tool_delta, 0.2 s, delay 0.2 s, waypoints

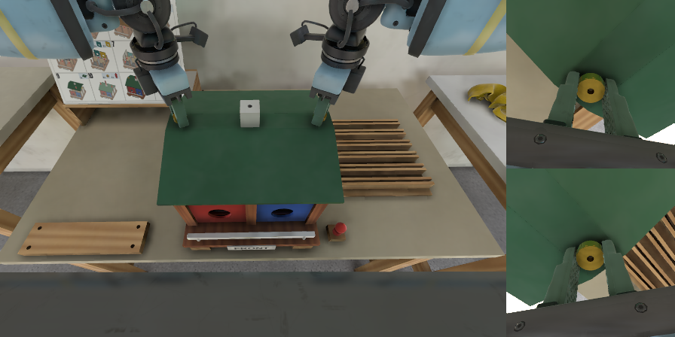R 144 311 353, -1 100 1, 48 0 88, 25. L -157 312 349, -1 100 -1, 55 0 -84, 25. Base. Head 0 56. Camera 1315, 0 83 57, 100 0 0

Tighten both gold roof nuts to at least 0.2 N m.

R500500500500501609475 L502501500500501606475 B501500500 E498500
